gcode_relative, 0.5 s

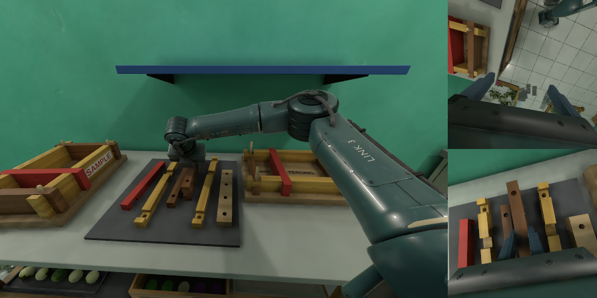R 604 -121 914, 48 -21 -85, -42 -91 -1, 23. L 401 422 1156, 0 -1 -100, -94 34 0, 110. Base. Camera 114 -36 1240, 81 -34 -47, -39 -92 0

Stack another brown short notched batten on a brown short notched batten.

T1 G91 G1 X-16.5 Y-21.7 Z98.9 A0.0 B0.0 C0.0 S0.4
